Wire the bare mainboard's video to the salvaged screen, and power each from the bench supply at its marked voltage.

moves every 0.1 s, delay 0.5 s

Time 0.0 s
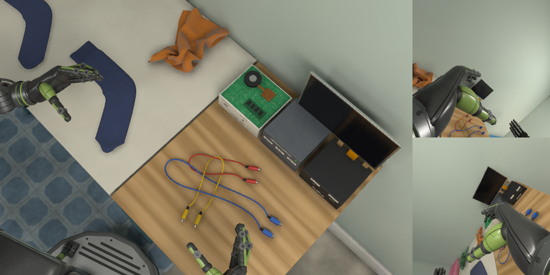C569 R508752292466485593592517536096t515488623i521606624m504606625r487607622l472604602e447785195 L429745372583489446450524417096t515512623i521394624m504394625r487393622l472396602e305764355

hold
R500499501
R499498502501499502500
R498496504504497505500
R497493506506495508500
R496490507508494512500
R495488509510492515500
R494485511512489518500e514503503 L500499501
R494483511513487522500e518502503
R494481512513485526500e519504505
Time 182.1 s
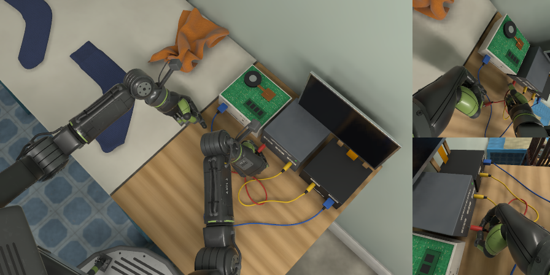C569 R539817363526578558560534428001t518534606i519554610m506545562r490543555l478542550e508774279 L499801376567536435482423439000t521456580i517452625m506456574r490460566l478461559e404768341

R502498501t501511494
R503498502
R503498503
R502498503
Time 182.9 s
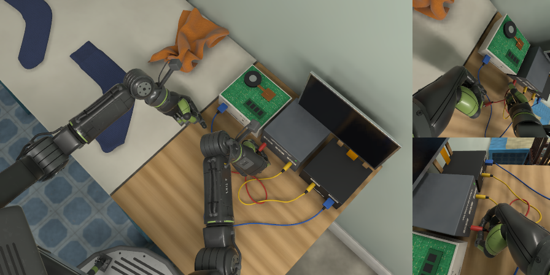C569 R540817364527576559562534429001t518534606i519554610m506545563r490543555l478542550e508774279 L499801376567536435482423439000t521456580i517452625m506456574r490460566l478461559e404768341

Rt503521487i506475480
R502496502t503522486i506475479
R503496503
R504495504
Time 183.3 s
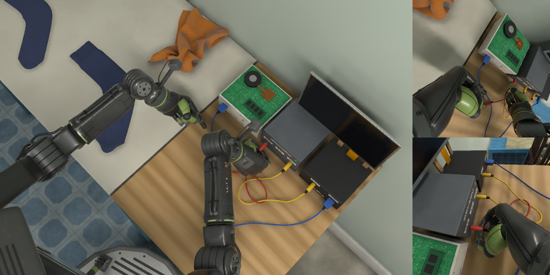C569 R540817365527576559561534429000t517535606i519554610m506545563r490543555l478542550e508773279 L499801376567536435482423439000t521456580i517452625m506456574r490460566l478461559e404768341

R505495505
R506495506
R507495507
R507494507
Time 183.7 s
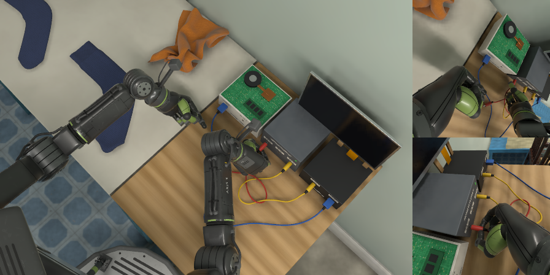C569 R540817365527576559561534429000t517535605i519554609m506545563r490543555l478542550e508773280 L499801376567536435482423439000t521456580i517452625m506456574r490460566l478461559e404768341

hold
hold
R505495506
hold
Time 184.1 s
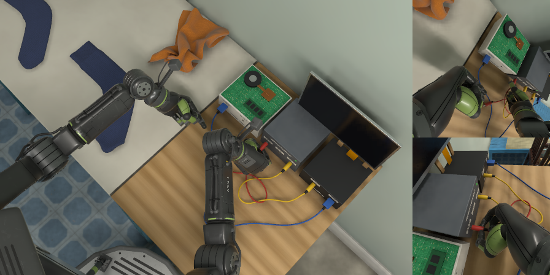C569 R541816366527576559561534429000t516536605i519554610m506545563r490543555l478542550e508772280 L499801375567536435482423439000t521456580i517452625m506456574r490460566l478461559e404768341

hold
R503495505
R502495506
R503495507
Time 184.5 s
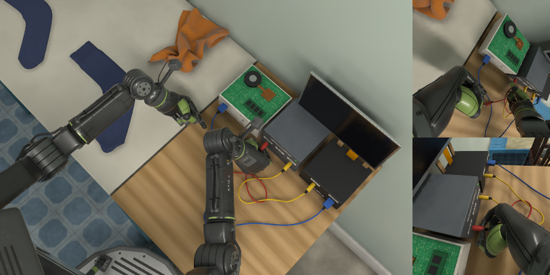C569 R541816366527576559561534429000t514537604i518555610m506545563r490543555l478542550e508772281 L499801376567536435482423439000t521456580i517452625m506456574r490460566l478461559e404768341

R504494508
hold
hold
hold
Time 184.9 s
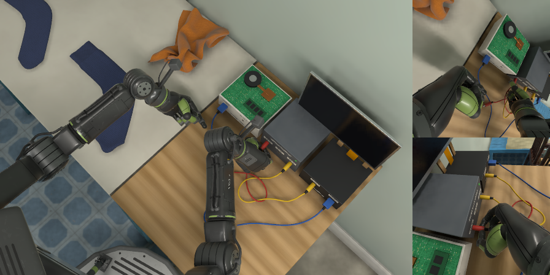C569 R542816367527576559561534428000t515536604i518555610m506545563r490543555l478542550e508772281 L499801376567536435482423439000t521456580i517452625m506456574r490460566l478461559e404768341

R503494504t505518490
R501495501t505517492
R500496499
R499496498t504516492i506475480
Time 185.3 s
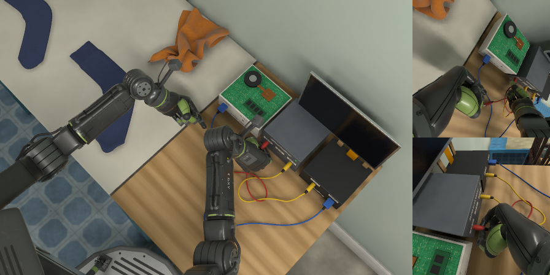C569 R542817367527576559561534428000t515537604i518555610m506545563r490543555l478542550e508771282 L499801375567536435482423439000t521456580i517452625m506456574r490460566l478461559e404768341

R498497497
R497498496
hold
hold
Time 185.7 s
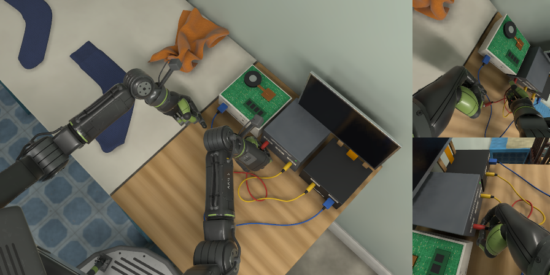C569 R541817367527576559561534429000t516538603i518555610m506545563r490543555l478542550e508771282 L499801376567536435482423439000t521456580i517452625m506456574r490460566l478461559e404768341

Rt503517491i505479481
Rt504517490i505480482
Rt504517490
Rt504518489
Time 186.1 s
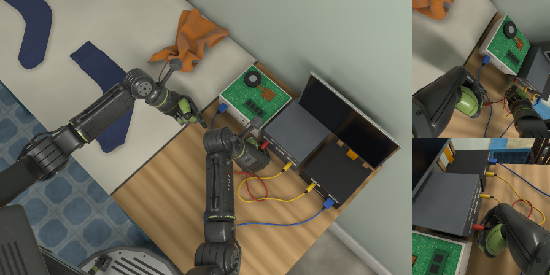C569 R541817367527576560562534429000t516538603i519554610m506545563r490543555l478542550e508772281 L499801376567536435482423439000t521456580i517452625m506456574r490460566l478461559e404768341

Ri505480481
R500496499
R501496500t504517489i505481482r500500501l500500501
Rt503509494i503490489m500498503r500499502
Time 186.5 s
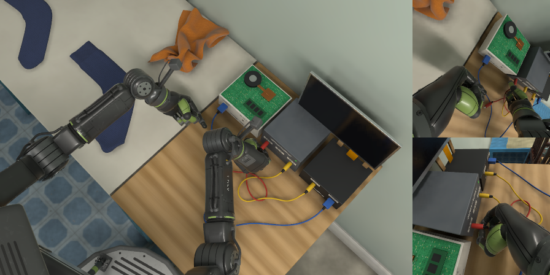C569 R541817367526576559562534429000t516540604i519549609m507545562r490543555l478542550e508773281 L499801376567536435482423439000t521456580i517452625m506456574r490460566l478461559e404768341

Rt502496500i500506497m500498509r500498506l501498505
Rt501489503i498515499m500499511r500498508l501498508
Rt501487504i498515499m500500510r500498507l501498506
Ri499510498m499501507r500499505l501499504
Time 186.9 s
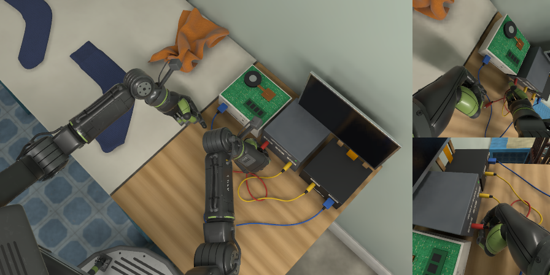C569 R541817367527576559562534429000t516540605i519549609m507545562r490543555l478542550e508772281 L499801376567536435482423439000t521456580i517452625m506456574r490460566l478461559e404768341

Rt500497500i499506499m499501505r500500502l500500502
Rt500500499i500501500m499501504r500500501l500500501
R500500498i500497501m500501504
R498496494
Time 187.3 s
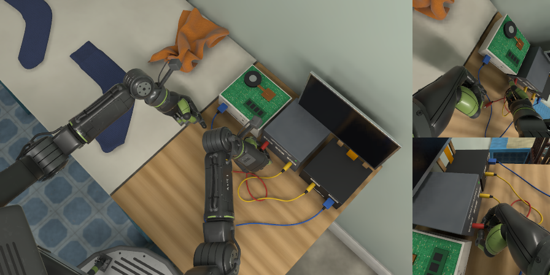C569 R541816367527576560562534429004t517533606i518561608m507543570r490541563l478540557e508772281 L499801376567536435482423439000t521456580i517452625m506456574r490460566l478461559e404768341

R496492490t500498500i500501500
R493487487i500501500m500500499e506504491
R492482486
R491477486m500500498
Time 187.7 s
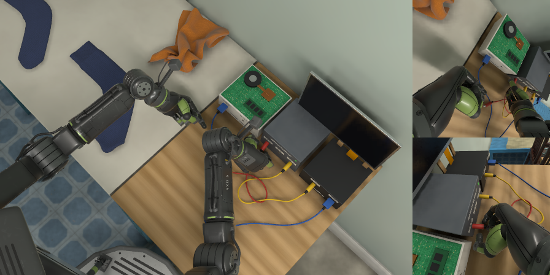C569 R541816367527575560562534429013t517528607i517568607m506543574r490540566l478539560e508772281 L499801376567536435482423439000t521456580i517452625m506456574r490460566l478461559e404768341

R492475488
R494479492m500500499
R497486494
R498492497
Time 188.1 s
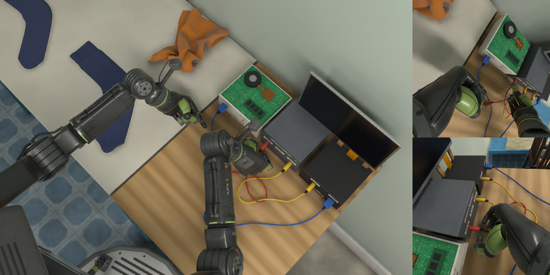C569 R539812363527575560562534429014t517527607i517567608m506544576r490540566l478539560e509774278 L499801376567536435482423439000t521456580i517452625m506456574r490460566l478461559e404768341

hold
hold
hold
R498499499499496499500 L493489497497500502500
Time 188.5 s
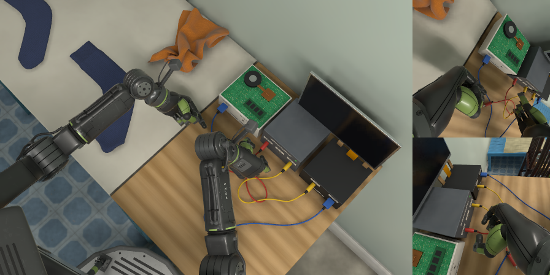C569 R537803359527576560562534429014t517526607i517567608m506544575r490540566l478539559e511775275 L499801376567536435482423439000t521456580i517452625m506456574r490460566l478461559e404768341

R496499498498490499500 L486479494493500505500
R495499497498485499500 L480476491489500507500
R494499496498483499500e513500486 L476482488486500508500
R494499496497482499500e515499486 L474498488484501509500
R494499497497481499500e514499487 L474514489484501509500
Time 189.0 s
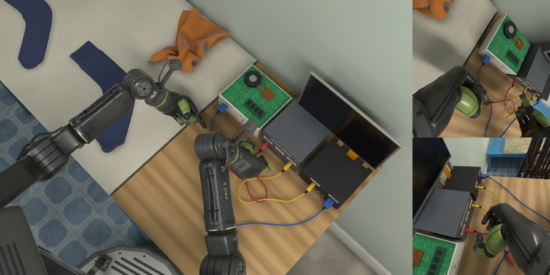C569 R536802358527576560562534429014t517526607i517567608m506544575r490540566l478539559e511775275 L499801376567536435482423439000t521456580i517452625m506456574r490460566l478461559e404768341

R494499497497481498500e512499487 L480521491488501507500
R494499497497481498500e512497487 L487518493492500504500
R493498497497481498500 L493510496496500502500
R493498497497481498500 L497502498
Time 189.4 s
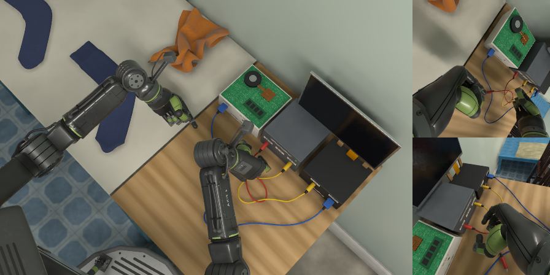C569 R534802358516577561575531441014t517526607i517567608m506544575r490540566l478539559e515776270 L491793372564532430490414451000t521456580i517452625m506456574r490460566l478461559e400767343

R493499497498481498500
R494499498498481498500
R494499498498481498500
R493498498498481497500
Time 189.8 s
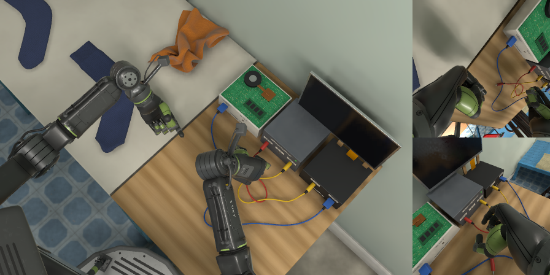C569 R531802357501580560589527463014t517526607i517567608m506544575r490540566l478539559e521775264 L483799368561525425499405467000t521456580i517452625m506456574r490460566l478461559e398769342

R493499497498481497500e514492491
R493499498498481497500e514491491
R493499498499481497500
R493498498499481497500
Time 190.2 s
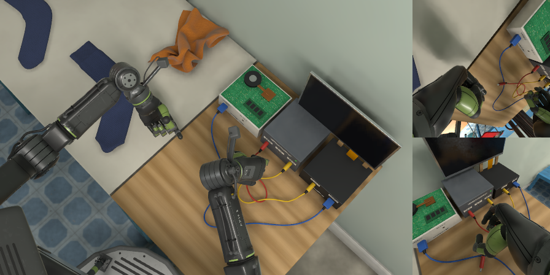C569 R528802356487582555597523489014t517526607i517567608m506544575r490540566l478539559e526774259 L482800368561525424500405468000t521456580i517452625m506456574r490460566l478461559e398769342

R493498498499481497500
R493498498500481497500
R492499498500481497500
R493499498500482496500
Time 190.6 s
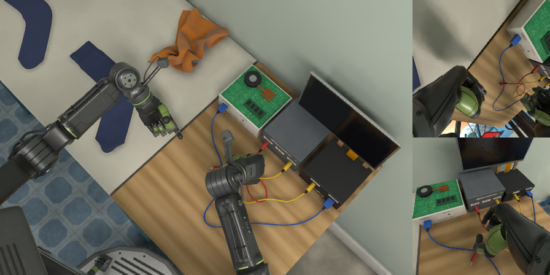C569 R525802355476585547597519516014t517526607i517567608m506544575r490540566l478539559e531771255 L482800368560525424500405468000t521456580i517452625m506456574r490460566l478461559e398769342

R493499498500482496500
R492499498500481497500
R492499498500481497500
R492498498501481496500e509488499
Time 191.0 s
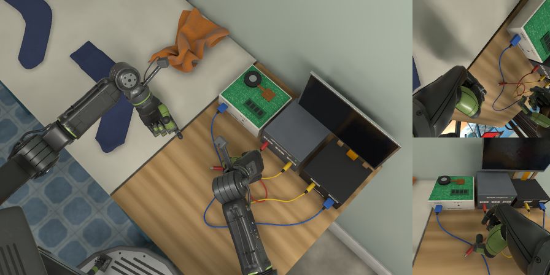C569 R522802354467587538589515542014t517526607i517567608m506544575r490540566l478539559e535767251 L483800368561525424500405468000t521456580i517452625m506456574r490460566l478461559e398769342

R492498498501481496500
R493499498501482497500
R492499498501482498500
R492498498502481497500
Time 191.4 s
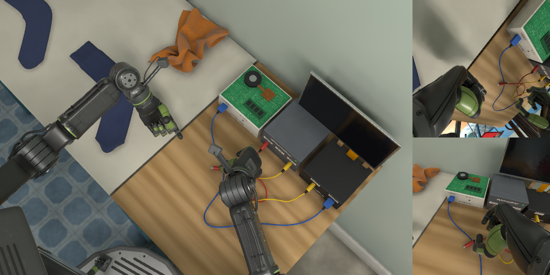C569 R519802353463589528575511566014t517526607i517567608m506544575r490540566l478539559e539764249 L483800368561525424500405468000t521456580i517452625m506456574r490460566l478461559e398769342

R492499498502481497500
R492499498502481497500
R492500498502481497500
R492504498502482497500
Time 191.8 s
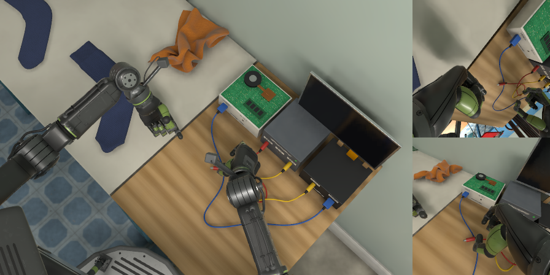C569 R516802352461590518554507584014t517526607i517567608m506544575r490540566l479539559e542760248 L483800368561525424500405468000t521456580i517452625m506456574r490460566l478461559e398769342

R493517498501486498500
R495529499501491499500
R497530499501495499500
R498523499
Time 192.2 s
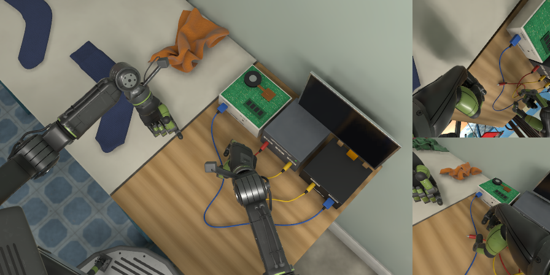C569 R513802351461591510532503595014t517526607i517567608m506544575r490540566l479539559e544756249 L483800368561525424500405468000t521456580i517452625m506456574r490460566l478461559e398769342

R499512499
hold
hold
hold
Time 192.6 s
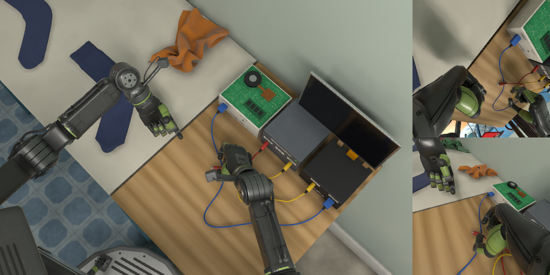C569 R510810350462593503508500600014t517526607i517567608m506544575r490540566l479539559e543757250 L483800368561525424500405468000t521456580i517452625m506456574r490460566l478461559e398769342

hold
R498505502500498500500
R497512505500496500500
R497513505500497500500
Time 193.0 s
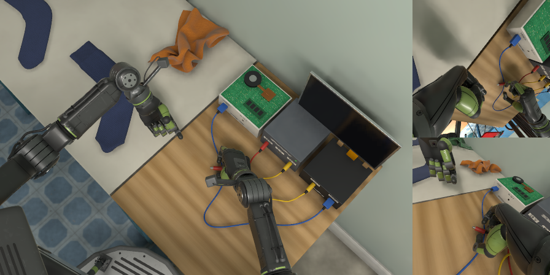C569 R510816350463593503506500600014t517526607i517567608m506544575r490540566l479539559e542759251 L483800368561525424500405468000t521456580i517452625m506456574r490460566l478461559e398769342

R498511503500498500500
R498510500
R499508500
R500504500
hold
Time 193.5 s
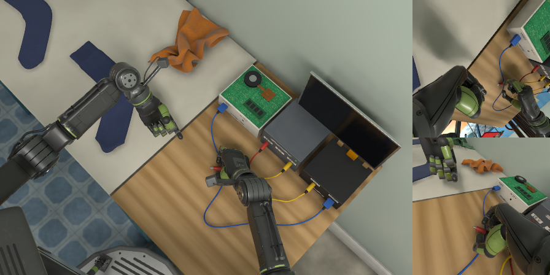C569 R510819351462593501503500600014t517526607i517567608m506544575r490540566l479539559e541760252 L483800368561525424500405468000t521456580i517452625m506456574r490460566l478461559e398769342

R502502499
R504502499
R505502499i499501499
R505502499
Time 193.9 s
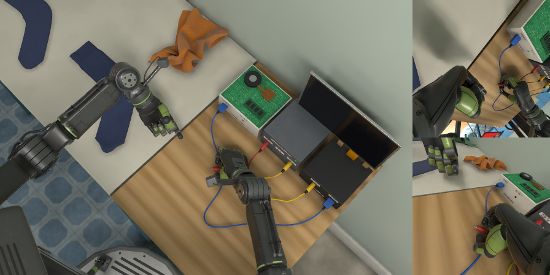C569 R509823352462593501501500600014t518526606i517567608m506544574r490540566l479539559e539762254 L483800368561525424500405468000t521456580i517452625m506456574r490460566l478461559e398769342

Rt497500500
Ri500501501
Rt496499501
hold
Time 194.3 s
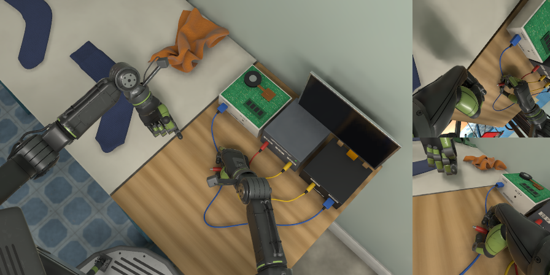C569 R510823352462593501501500600014t519526606i518567608m506544574r490540566l479539559e539762254 L482800368561525424500405468000t521456580i517452625m506456574r490460566l478461559e398769342

Rt496499501
hold
Rt496499501
R501503497t498501501i500498500
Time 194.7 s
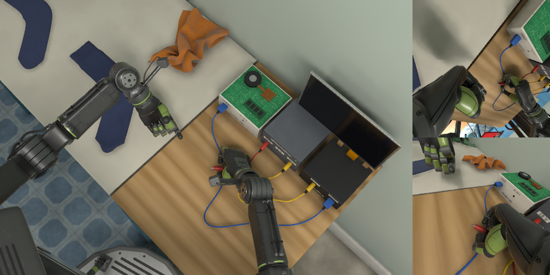C569 R511824352462593501501500600014t519527606i517568607m506544574r490540566l479539559e539762255 L482800368561525424500405468000t521456580i517452625m506456574r490460566l478461559e398769342

Rt499504501i500495500
Rt500504500
Ri500495500
Ri501495500
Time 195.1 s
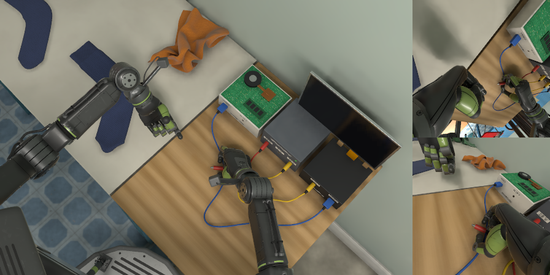C569 R511823352462593501501500600014t518527606i517568608m506544574r490540566l479539559e539762254 L482800368561525424499405468000t521456580i517452625m506456574r490460566l478461559e398769342

Rt499502500
Rt499497501i500495500
R499503497i500495500
Ri500495500
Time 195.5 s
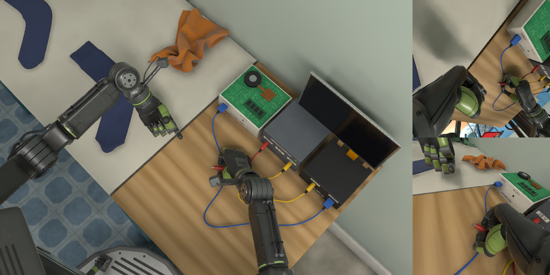C569 R511823352462593501501500600010t518529606i518565608m506544574r490540566l479539559e539762254 L482800368561525424500405468000t521456580i517452625m506456574r490460566l478461559e398769342

Ri501495500
Ri501495500
Ri501495500
Ri500495500
